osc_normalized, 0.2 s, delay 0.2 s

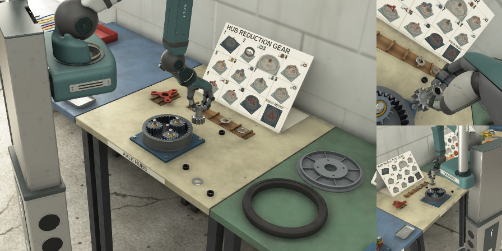R 469 60 140, 0 2 -100, 100 7 0, 18, tips 16 31 124, 24 65 125, 6 65 125. Base. Camera -263 -1368 1084, 37 76 -54, 91 -42 3

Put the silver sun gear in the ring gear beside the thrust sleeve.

[-0.217, 0.079, 0.007, 0.001, 0.004, 0.089, 0.92, 0.000, 0.000, 0.000, 0.000, 0.000, 0.000, 0.000, 0.000, 0.000, 0.000, 0.000, 0.000]
